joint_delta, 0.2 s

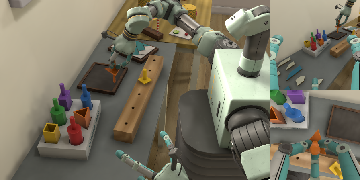R joints 104 59 -82 126 -134 113 -30, 476 -275 228, 44 -1 -90, -47 -86 -22, 14, tips 0 -16 146, 13 8 146, -12 7 146. L joints -32 64 57 143 -76 48 -102, 344 261 302, 63 -77 -14, -69 -63 35, 142, tips 0 82 147, 71 -41 147, -71 -41 147. Torso joints 402. Base. Camera 332 760 943, 4 -77 -64, -100 -4 -2

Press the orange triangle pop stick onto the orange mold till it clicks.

R492395494435487493520486t500508496i491492494m511494494 L500499500500501501499500 B500500500
